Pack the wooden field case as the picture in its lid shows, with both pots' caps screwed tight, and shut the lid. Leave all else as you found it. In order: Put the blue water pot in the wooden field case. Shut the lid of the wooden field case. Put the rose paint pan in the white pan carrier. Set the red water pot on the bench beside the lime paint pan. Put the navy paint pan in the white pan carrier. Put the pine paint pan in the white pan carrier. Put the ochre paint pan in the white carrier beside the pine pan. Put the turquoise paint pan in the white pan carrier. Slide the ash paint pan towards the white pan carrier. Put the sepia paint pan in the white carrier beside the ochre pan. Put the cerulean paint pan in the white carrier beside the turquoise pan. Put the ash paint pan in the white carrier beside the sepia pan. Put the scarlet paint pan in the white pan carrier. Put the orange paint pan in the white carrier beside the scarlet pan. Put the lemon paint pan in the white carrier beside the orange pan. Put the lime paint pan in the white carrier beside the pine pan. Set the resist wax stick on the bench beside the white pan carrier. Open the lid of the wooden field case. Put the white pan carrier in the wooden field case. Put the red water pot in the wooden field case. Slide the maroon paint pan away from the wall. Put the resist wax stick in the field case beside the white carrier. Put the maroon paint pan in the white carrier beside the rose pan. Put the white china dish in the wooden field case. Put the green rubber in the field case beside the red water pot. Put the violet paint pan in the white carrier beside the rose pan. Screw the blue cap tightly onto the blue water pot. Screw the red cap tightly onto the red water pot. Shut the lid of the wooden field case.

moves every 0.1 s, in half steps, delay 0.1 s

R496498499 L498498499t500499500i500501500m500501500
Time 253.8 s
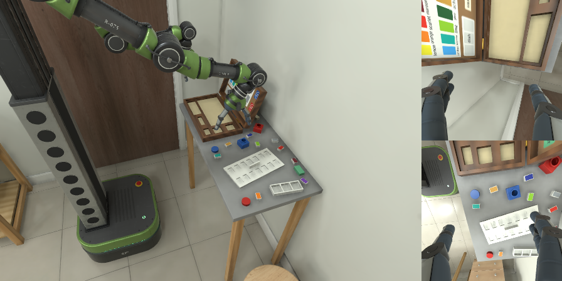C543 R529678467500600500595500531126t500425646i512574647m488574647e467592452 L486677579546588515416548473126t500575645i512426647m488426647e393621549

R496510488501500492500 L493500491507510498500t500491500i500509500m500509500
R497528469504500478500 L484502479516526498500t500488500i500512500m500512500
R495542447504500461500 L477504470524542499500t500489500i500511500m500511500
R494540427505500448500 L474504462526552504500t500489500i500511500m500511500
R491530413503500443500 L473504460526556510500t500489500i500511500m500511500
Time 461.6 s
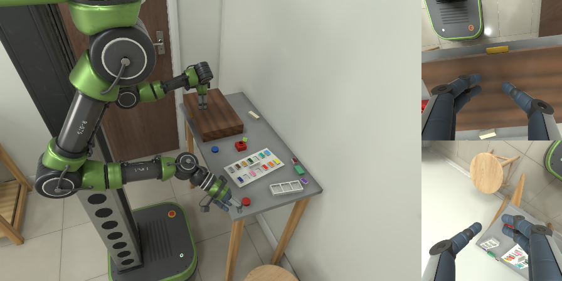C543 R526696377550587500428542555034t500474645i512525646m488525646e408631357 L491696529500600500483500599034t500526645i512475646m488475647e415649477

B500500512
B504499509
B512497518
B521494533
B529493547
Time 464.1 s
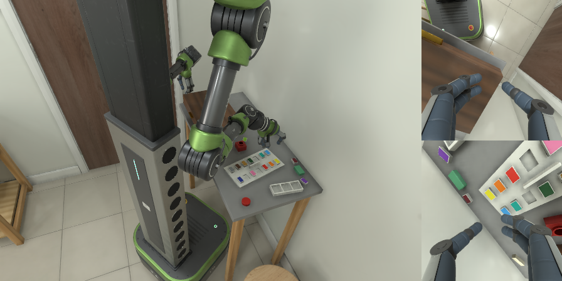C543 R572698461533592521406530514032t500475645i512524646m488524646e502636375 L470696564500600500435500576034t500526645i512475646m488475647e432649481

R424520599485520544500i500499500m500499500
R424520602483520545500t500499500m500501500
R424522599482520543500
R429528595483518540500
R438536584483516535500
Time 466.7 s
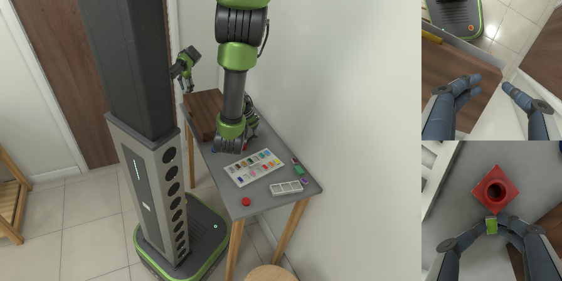C543 R550720490495600502405495532015t500484644i512516646m488516646e520649411 L470697565500600500435500576034t500526645i512475646m488475647e432649481

R500444497
R503408488500492500500
R507392472500482500500
R513402448499462498500
R522426426499444498500
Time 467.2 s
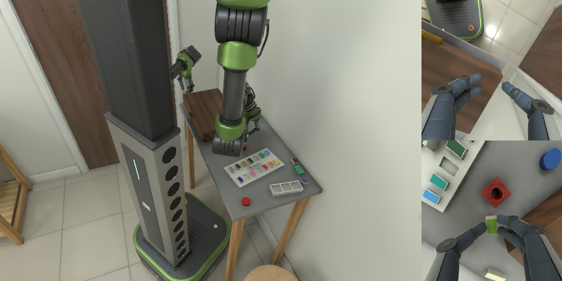C543 R551704486495600502403495523015t500484644i512516646m488516646e519648405 L470697565500600500435500576034t500526645i512475646m488475647e431648481

R527456410499430498500
R530478403500426500500
R529494401500424500500
R527508402500426500500
R524534415502434499500
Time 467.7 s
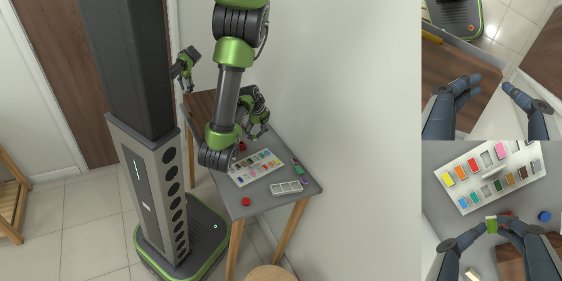C543 R557699466494600498405494470015t500484644i512516646m488516646e505641385 L470696564500600500435500576034t500526645i512475646m488475647e432649481

R520558433502448499500
R512568459500468497500
R504562479
R502542493
R500526497
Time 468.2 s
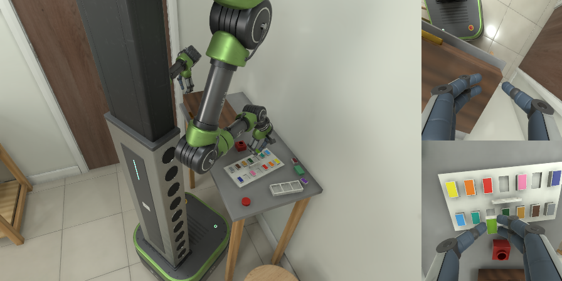C543 R560711457496600497414494448015t500484644i512516646m488516646e494638384 L470696565500600500435500576034t500526645i512475646m488475647e432649481

hold
hold
hold
hold
hold
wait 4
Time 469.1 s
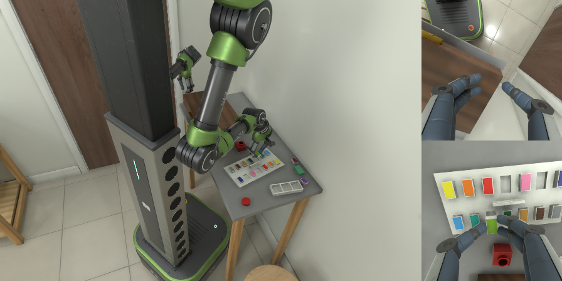C543 R560712457496600497414495449015t500484644i512516646m488516646e495638384 L470696564500600500435500576034t500526645i512475646m488475647e432649481

R499510498500496500500
R499520498500492500500
R500528500
R500528500
R500522500
R499516498
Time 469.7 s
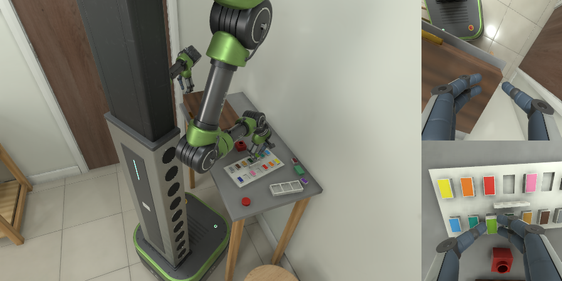C543 R560717457496600497416495446015t500484644i512516646m488516646e495639385 L470696564500600500435500576034t500526645i512475646m488475647e432649481

hold
hold
hold
Rt500505499i500495498m500495498
Rt500502500i500498500m500498500
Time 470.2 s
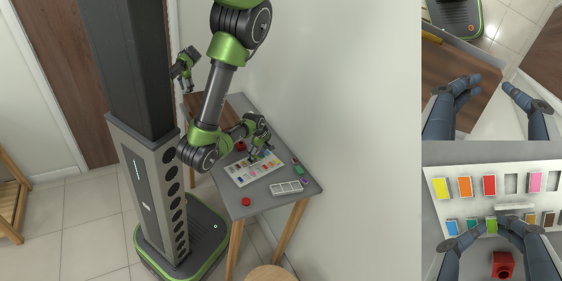C543 R560718457496600497416495446015t500484645i512516646m488516646e495639385 L470696564500600500435500576034t500526645i512475646m488475647e432649481

Rt500499500i500501500m500501500
Rt500498499i500502500m500502500
hold
Rt500499500
hold
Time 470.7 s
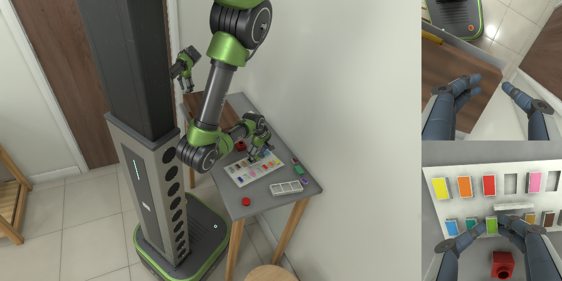C543 R560718457496600497416495446018t500482644i512518646m488518646e495639385 L470696564500600500435500576034t500526645i512475646m488475647e432649481

hold
R497500500
hold
Rt500499500
hold
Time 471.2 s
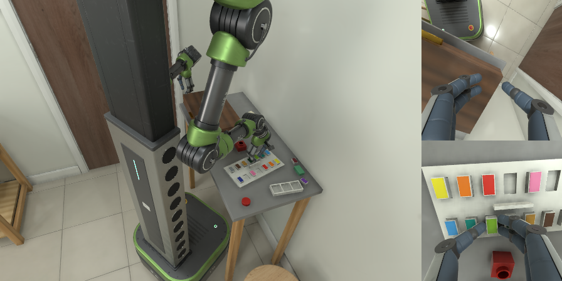C543 R559718457496600497416495446019t500482644i512518646m488518646e495639385 L470696564500600500435500576034t500526645i512475646m488475647e432649481

hold
hold
R502476499498502507500
R502454499492502513500
R503446500488504521500i500501500m500501500
R501456502487504522500t500498501
